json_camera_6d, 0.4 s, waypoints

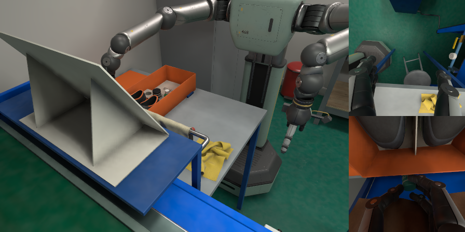R -313 1 998, -25 93 26, 80 35 -49, 24, tips 0 -15 143, 23 11 145, 0 27 148, -23 11 144. L 430 77 871, 4 79 62, -59 52 -62, 126, tips 0 76 145, 23 -74 147, 0 -74 147, -23 -74 147. Base. Camera 711, -5 -79 -61
{"right": {"position": [-0.313, 0.001, 0.998], "rotation": [0.544, -0.086, 0.835, 0.800, 0.352, -0.486], "gripper": 0.024, "thumb": [0.000, -0.015, 0.143], "index": [0.023, 0.011, 0.145], "middle": [0.000, 0.027, 0.148], "ring": [-0.023, 0.011, 0.144]}, "left": {"position": [0.430, 0.077, 0.871], "rotation": [0.809, 0.335, -0.482, -0.586, 0.521, -0.621], "gripper": 0.126, "thumb": [0.000, 0.076, 0.145], "index": [0.023, -0.074, 0.147], "middle": [0.000, -0.074, 0.147], "ring": [-0.023, -0.074, 0.147]}, "base": [0.000, 0.000, 0.000]}

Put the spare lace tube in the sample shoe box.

{"right": {"position": [-0.310, -0.010, 0.995], "rotation": [0.545, -0.086, 0.834, 0.800, 0.351, -0.486], "gripper": 0.010, "thumb": [0.000, -0.006, 0.140], "index": [0.023, 0.011, 0.145], "middle": [0.000, 0.010, 0.144], "ring": [-0.023, 0.012, 0.144]}, "left": {"position": [0.430, 0.077, 0.871], "rotation": [0.809, 0.335, -0.482, -0.586, 0.521, -0.621], "gripper": 0.126, "thumb": [0.000, 0.076, 0.145], "index": [0.023, -0.074, 0.147], "middle": [0.000, -0.074, 0.147], "ring": [-0.023, -0.074, 0.147]}, "base": [0.000, 0.000, 0.001]}
